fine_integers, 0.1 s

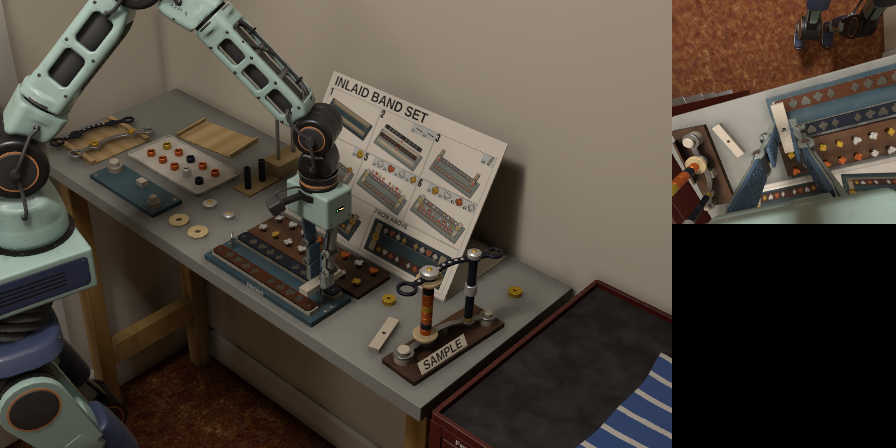R 436 -273 81, 0 0 -100, -21 98 0, 20. Base. Camera -276 -1412 1093, 45 69 -56, 84 -55 0
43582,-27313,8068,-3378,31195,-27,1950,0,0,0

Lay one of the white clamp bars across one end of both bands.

43582,-27312,7968,-3506,31113,-114,1176,2,-9,0
